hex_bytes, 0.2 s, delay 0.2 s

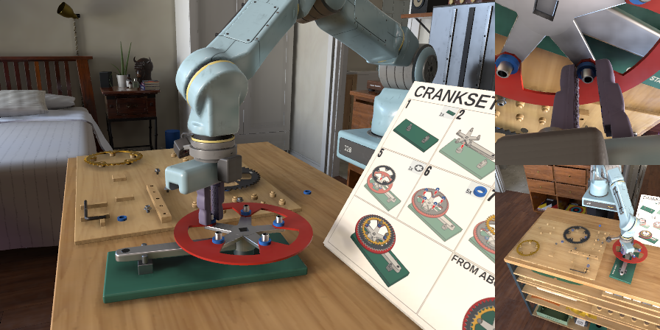R -48 254 591, 1 100 -1, -63 -1 -78, 15. Base. Camera 1156, 0 29 96, 100 -1 0

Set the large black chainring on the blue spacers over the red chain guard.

800800800800800800953800800800
